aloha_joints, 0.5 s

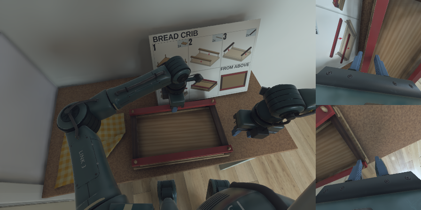R joints 92 39 -89 129 -86 90 -84, 322 -108 115, -1 1 -100, -12 -99 -1, 38. L joints 78 32 -78 100 80 -97 -17, 457 114 76, 0 0 -100, -99 -12 0, 36. Torso joints 311. Base. Camera 149 160 639, 48 2 -88, -1 -100 -3
[1.353, 0.564, -1.362, 1.743, 1.404, -1.693, -0.299, 0.32, 1.606, 0.686, -1.547, 2.247, -1.506, 1.578, -1.461, 0.35, 0.311, 0.000, 0.000, 0.000]

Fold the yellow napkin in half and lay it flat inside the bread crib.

[1.384, 0.537, -1.319, 1.723, 1.433, -1.749, -0.024, 0.35, 1.578, 0.679, -1.521, 2.166, -1.438, 1.541, -1.200, 0.35, 0.311, 0.000, 0.000, 0.000]
